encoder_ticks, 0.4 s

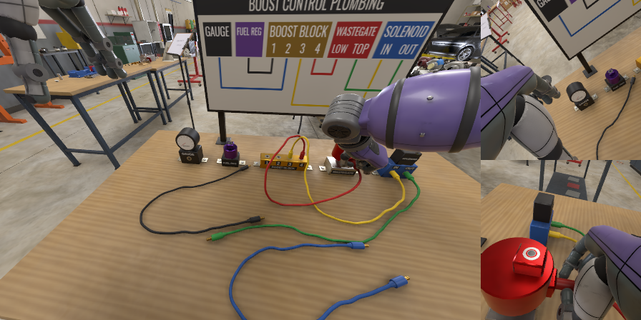R joints 145 38 -123 97 -107 97 -15, 586 -289 916, 37 -7 -93, -20 -98 0, 3, tips 9 34 105, 19 59 108, 7 45 63, -10 44 56. L joints 160 64 -74 119 99 -105 56, 405 233 1180, 0 0 -100, -100 0 0, 96, tips 15 12 123, 21 -106 124, 4 -106 125, -13 -107 122. Torso joints 337. Base. Camera 197 9 1228, 77 8 -63, 10 -100 0
3694,2478,646,3153,831,3148,1875,3,9,34,105,19,59,108,7,45,63,-10,44,56,3874,2780,1208,3404,3172,858,2685,96,15,12,123,21,-106,124,4,-106,125,-13,-107,122,337,0,0,2048

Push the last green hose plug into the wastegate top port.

3733,2489,662,3179,846,3173,1848,15,16,26,106,17,68,108,7,44,71,-10,40,64,3874,2780,1208,3404,3172,858,2685,96,15,12,123,21,-106,124,4,-106,125,-13,-107,122,337,0,0,2048
